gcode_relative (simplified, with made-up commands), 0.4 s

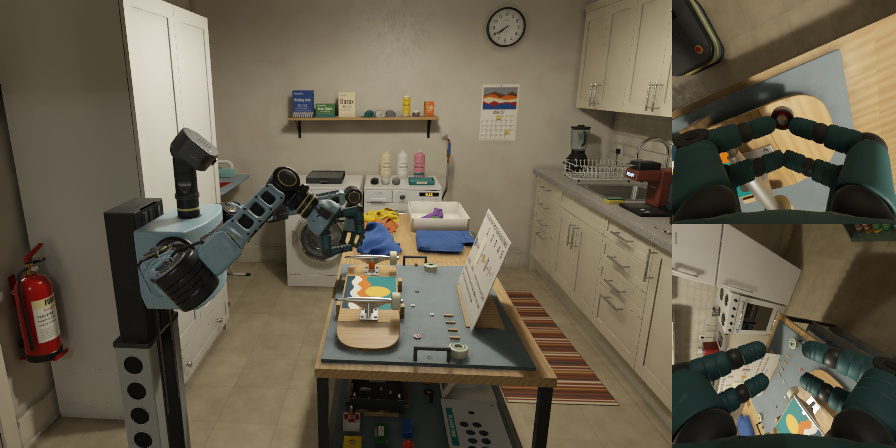R 541 -228 392, 79 0 -61, -57 -36 -74, 30, tips 19 -23 109, 19 23 109, -19 23 109, -19 -23 109. L 482 571 115, 0 1 -100, 39 92 1, 10, tips 19 12 108, 19 -15 110, -19 -6 107, -19 5 107. Base. Camera 584 -1317 738, -9 96 -26, 100 9 -1

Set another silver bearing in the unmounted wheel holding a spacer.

T1 G91 G1 X0.2 Y0.5 Z0.0 A0.0 B0.0 C0.0 S30.3
T2 G91 G1 X0.1 Y0.4 Z-0.3 A0.0 B0.0 C0.0 S0.0
M100 (base) -22.3 123.3 -10.3
